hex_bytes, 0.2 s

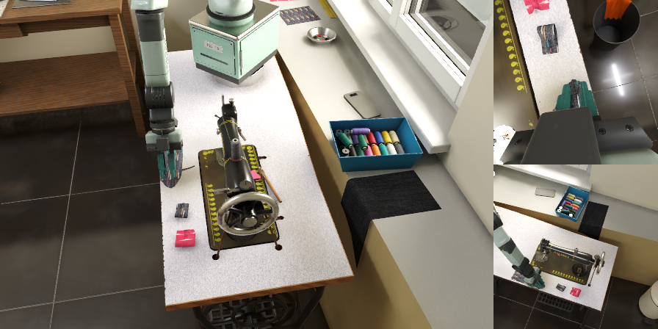R -237 911 863, 4 87 -48, -100 1 -6, 17. Camera 947, -1 71 70, 100 1 0

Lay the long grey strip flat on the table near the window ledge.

7F7805879800800800D24
